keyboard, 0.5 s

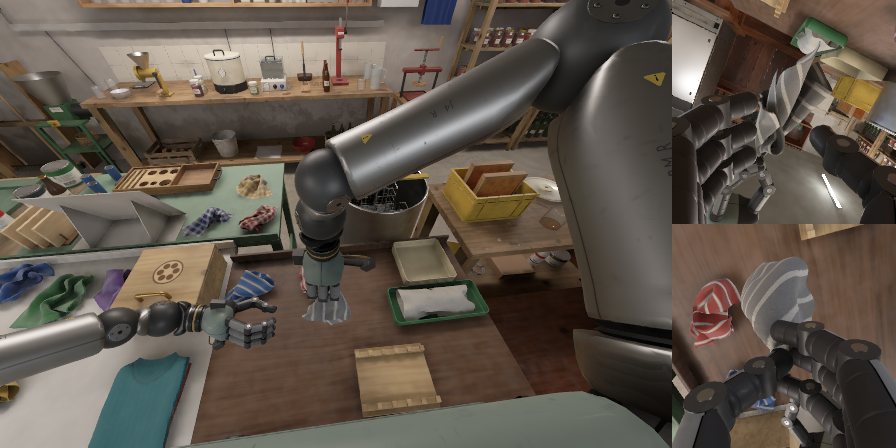R -23 468 242, 0 100 0, -6 0 -100, 0, tips 0 -3 142, 23 0 144, 0 11 148, -23 -1 144. L -167 571 215, 97 23 9, -17 35 92, 38, tips 0 28 145, 23 -27 147, 0 -28 147, -23 -28 147. Base. Camera 777, 0 73 69, 100 0 0

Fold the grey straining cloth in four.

L> d30 r11 s1 k13 q4 l4 z2
